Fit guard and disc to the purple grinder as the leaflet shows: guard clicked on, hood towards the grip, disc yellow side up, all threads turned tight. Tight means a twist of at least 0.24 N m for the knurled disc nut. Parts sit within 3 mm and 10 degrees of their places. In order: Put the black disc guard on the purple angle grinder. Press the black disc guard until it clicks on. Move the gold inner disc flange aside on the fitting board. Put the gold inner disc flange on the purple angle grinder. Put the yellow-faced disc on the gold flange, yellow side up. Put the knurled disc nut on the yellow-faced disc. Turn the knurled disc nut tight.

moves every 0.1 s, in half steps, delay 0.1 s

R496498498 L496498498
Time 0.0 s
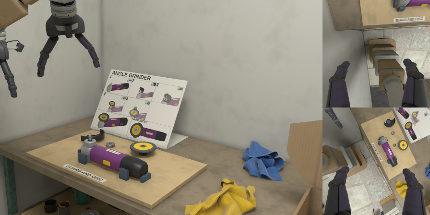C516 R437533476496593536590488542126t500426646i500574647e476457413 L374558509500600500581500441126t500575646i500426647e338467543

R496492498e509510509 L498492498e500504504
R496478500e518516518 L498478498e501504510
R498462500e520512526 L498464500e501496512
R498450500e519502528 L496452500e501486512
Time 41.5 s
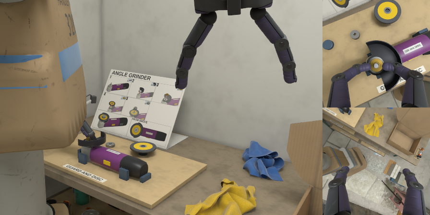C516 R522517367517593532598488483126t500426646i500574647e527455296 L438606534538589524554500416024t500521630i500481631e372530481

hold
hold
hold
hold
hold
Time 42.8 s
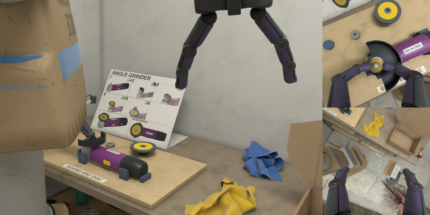C516 R522517367517593532598488483126t500426646i500574647e527455296 L438606534538589525554500416024t500521630i500481630e372530480

hold
hold
hold
L498498498t500494497i500510495
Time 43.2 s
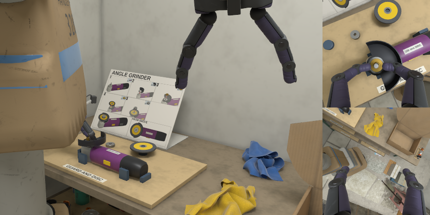C516 R522517367517593532598488483126t500426646i500574647e527455296 L438606534538589525554500416024t500521630i500481630e372530481

Lt500499499i500502499
L498498496t500502500i500498500
hold
L498492496
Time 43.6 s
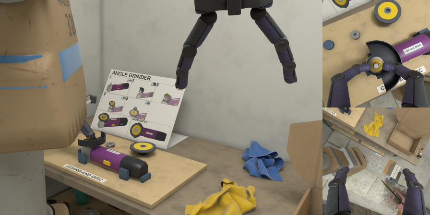C516 R522517367517593532598488483126t500426646i500574647e527455296 L438606534538589525554500416025t500521630i500480630e372530481

L498472496
L500454498
L500452498
L500460498
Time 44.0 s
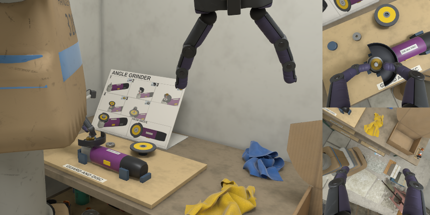C516 R522517367517593532598488483126t500426646i500574647e527455296 L438600534538589525554500416027t500523630i500479630e370529481

Lt500499500
L500492498
hold
hold
hold
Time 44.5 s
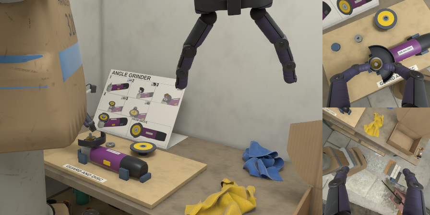C516 R522517367517593532598488483126t500426646i500574647e527455296 L438597534538589525554500416026t500522630i500479630e369527483

hold
L498496500
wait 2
L520496504502496498500t500504500i500496500
L545496512504494496500t500512503i500484507
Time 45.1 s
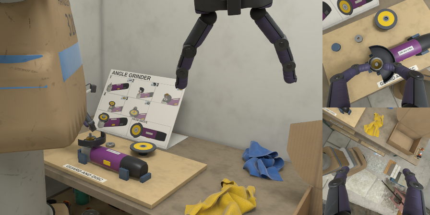C516 R522517367517593532598488483126t500426646i500574647e527455296 L440596535538589526555500417028t500523630i500478630e370527483

L574500519505490493500t500517511i500477515
L593506524507486491500t500528515i500467514
L605514527509486489500t500527511
L609520526509486489500t500521504i500482502e579542507
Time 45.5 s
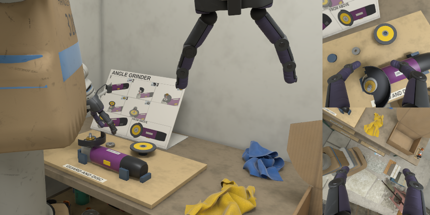C516 R522517367517593532598488483126t500426646i500574647e527455296 L459598541541585533562500422090t500552645i500446646e383535486

L603526527509486489500t500511501e579536505
L591530524509486491500e574530501
L572526516507488491500i500499500
L547518510505492493500
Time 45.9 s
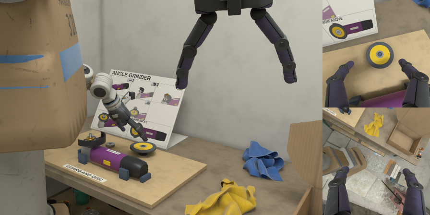C516 R522517367517593532598488483126t500426646i500574647e527455296 L477604546542581540569500427110t500563646i500437646e396541488

L522508504
hold
hold
hold
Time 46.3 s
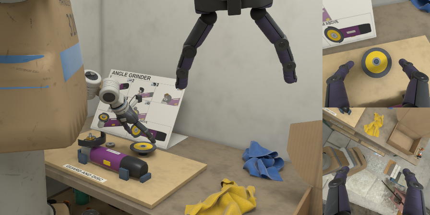C516 R522517367517593532598488483126t500426646i500574647e527455296 L482606547543580543571500429110t500563646i500437646e402543487

L504514504
L509530509502500500500
L509536509
L505532506
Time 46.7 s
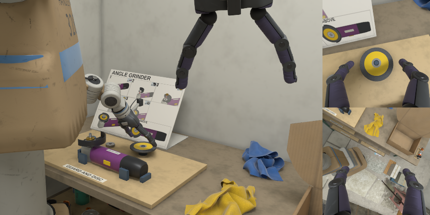C516 R522517367517593532598488483126t500426646i500574647e527455296 L483612549543579543570500429110t500563646i500437646e405543488

L500528500
L498524498
L500514496
hold
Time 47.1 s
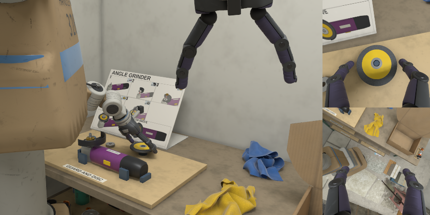C516 R522517367517593532598488483126t500426646i500574647e527455296 L484617549543579543570501429110t500563646i500437646e408544487

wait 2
Lt500494500i500505500
hold
Li500505500
Li500506500
